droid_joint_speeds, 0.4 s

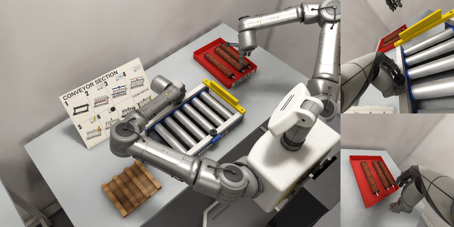R joints 118 76 -114 112 -101 84 -66, 559 -344 221, 0 0 -100, 52 -85 0, 59, tips 12 13 134, 25 88 136, 7 88 136, -12 89 131. L joints 87 50 -88 110 88 -38 7, 624 20 113, 0 1 -100, -32 95 1, 41, tips 14 -22 134, 25 -80 136, 6 -79 135, -12 -80 131. Torso joints 696. Base. Camera -102 595 1303, 47 -34 -82, -62 -79 -3

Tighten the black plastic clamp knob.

[0.00, 0.00, 0.00, 0.00, 0.00, 0.00, 0.00, 0.43, 0.000, 0.000, 0.000, 0.000, 0.000, 0.000, 0.000, 0.000, 0.000, 0.000, 0.000, 0.000, -0.03, 0.02, -0.03, 0.10, -0.43, -0.01, 0.58, 0.60, 0.000, 0.000, 0.000, 0.000, 0.000, 0.000, 0.000, 0.000, 0.000, 0.000, 0.000, 0.000, 0.000, 0.000, 0.000, 0.000]
